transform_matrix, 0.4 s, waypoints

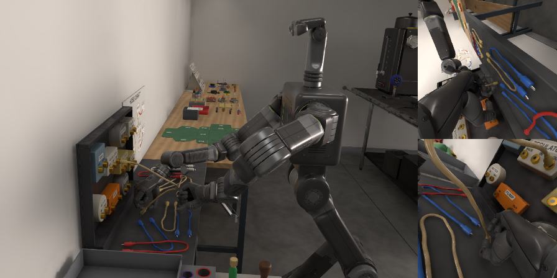R 572 106 844, 11 27 -96, 68 68 27, 9, tips 18 30 106, 18 64 107, 6 43 74, -10 40 66, -21 39 60. L 450 194 907, 87 11 -47, -7 99 10, 13, tips 18 -27 106, 17 -67 108, 6 -44 74, -10 -40 66, -21 -39 59. Base. Camera 326 1339 1513, 2 -96 -29, -100 -3 4
right matrix: -0.725 0.679 0.112 0.572 0.680 0.681 0.271 0.106 0.107 0.273 -0.956 0.844; gripper: 0.009; thumb: 0.018 0.030 0.106; index: 0.018 0.064 0.107; middle: 0.006 0.043 0.074; ring: -0.010 0.040 0.066; little: -0.021 0.039 0.060
left matrix: -0.480 -0.075 0.874 0.450 0.048 0.993 0.111 0.194 -0.876 0.096 -0.473 0.907; gripper: 0.013; thumb: 0.018 -0.027 0.106; index: 0.017 -0.067 0.108; middle: 0.006 -0.044 0.074; ring: -0.010 -0.040 0.066; little: -0.021 -0.039 0.059
base: 0.000 0.000 0.000

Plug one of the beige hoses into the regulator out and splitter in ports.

right matrix: -0.725 0.680 0.112 0.572 0.681 0.681 0.270 0.106 0.107 0.272 -0.956 0.844; gripper: 0.000; thumb: 0.018 0.034 0.106; index: 0.019 0.055 0.108
left gripper: 0.014
